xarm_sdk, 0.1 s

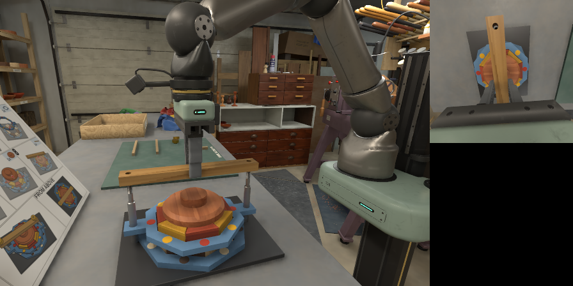R 590 139 143, 0 0 -100, 6 -100 0, 27. Base. Camera 646 517 293, -24 -93 -27, -97 24 1
arm.set_servo_cartesian([589.7, 139.4, 142.8, 179.9, 0.2, 3.4])
arm.set_gripper_position(211)
base.move(0.0, 0.0, 0.0)

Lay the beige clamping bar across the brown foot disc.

arm.set_servo_cartesian([589.7, 139.5, 133.8, 179.9, 0.3, 3.5])
arm.set_gripper_position(126)
base.move(0.0, 0.1, 0.0)
